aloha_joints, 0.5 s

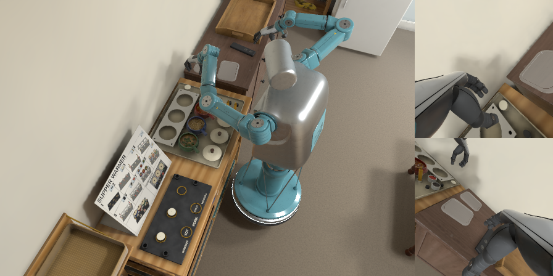R joints 70 121 -57 130 103 -47 4, 362 -443 222, -1 0 -100, 99 17 -1, 96, tips 15 -12 123, 21 106 124, 4 106 125. L joints 84 -11 -57 65 24 -94 57, 618 -78 180, -1 0 -100, -100 -2 1, 51, tips 16 -14 124, 24 -80 125, 7 -80 126. Torso joints 219. Base. Camera -125 1131 1579, 26 -50 -82, -86 -51 3
[1.473, -0.183, -1.003, 1.138, 0.426, -1.641, 0.995, 0.53, 0.016, -0.014, 0.124, 0.024, -0.080, 0.125, 0.007, -0.080, 0.126, 1.227, 2.116, -0.996, 2.274, 1.797, -0.823, 0.076, 1.00, 0.015, -0.012, 0.123, 0.021, 0.106, 0.124, 0.004, 0.106, 0.125, 0.219, 0.000, 0.000, 0.000]

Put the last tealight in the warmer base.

[1.454, -0.210, -0.899, 1.259, 0.304, -1.764, 0.952, 0.53, 0.016, -0.014, 0.124, 0.024, -0.080, 0.125, 0.007, -0.080, 0.126, 1.274, 2.224, -0.993, 2.313, 1.899, -0.790, -0.007, 1.00, 0.015, -0.012, 0.123, 0.021, 0.106, 0.124, 0.004, 0.106, 0.125, 0.167, 0.000, 0.000, 0.000]
